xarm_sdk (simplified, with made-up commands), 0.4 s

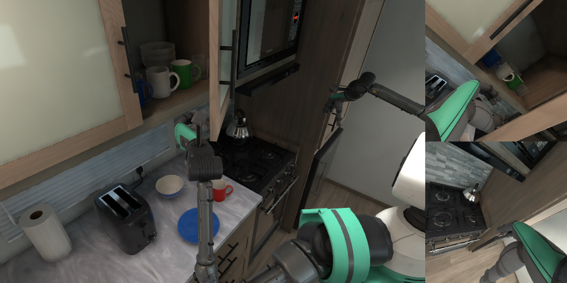R 583 -81 469, 0 0 -100, 100 0 0, 96, tips 15 -12 123, 21 106 124, 4 106 125, -13 107 122, -28 104 102. L 283 505 646, 87 -48 -7, -48 -87 7, 25, tips 15 -27 124, 24 -67 125, 6 -67 126, -10 -40 66, -21 -39 60. Camera -325 522 983, 82 -7 -56, -8 -100 0
right.set_servo_cartesian([583.3, -81.3, 469.1, -180.0, 0.0, 90.0])
right.set_gripper_position(850)
right.move_thumb(14.9, -12.0, 123.1)
right.move_index(21.1, 105.6, 124.2)
right.move_middle(3.9, 106.3, 125.3)
right.move_ring(-12.6, 106.7, 121.6)
right.move_little(-28.2, 104.3, 102.2)
left.set_servo_cartesian([282.7, 505.0, 645.9, 133.0, -84.4, 18.1])
left.set_gripper_position(225)
left.move_thumb(15.2, -26.8, 124.2)
left.move_index(23.6, -67.4, 125.4)
left.move_middle(5.9, -67.0, 125.6)
left.move_ring(-9.7, -40.0, 66.0)
left.move_little(-20.9, -38.9, 59.6)

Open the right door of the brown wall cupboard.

right.set_servo_cartesian([583.6, -81.5, 468.9, -179.9, 0.0, 90.1])
left.set_servo_cartesian([291.9, 411.6, 647.1, 158.1, -75.9, -14.7])
left.set_gripper_position(232)
left.move_thumb(15.2, -25.9, 124.2)
left.move_ring(-9.8, -40.4, 65.5)
left.move_little(-21.5, -39.0, 59.0)
